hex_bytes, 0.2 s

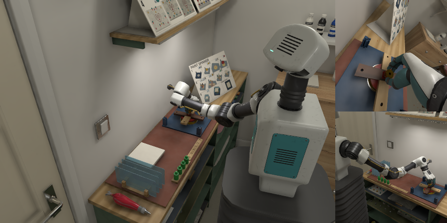R 124 875 1386, -1 100 0, 64 0 77, 21, tips 14 28 124, 24 64 125, 6 64 125, -10 43 56, -22 42 51. Base. Camera 970, -1 54 84, 100 1 0

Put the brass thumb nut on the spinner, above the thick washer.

8097FD8048097FEA96EEC80E7EE806800800800800800800800800800800800800800800800
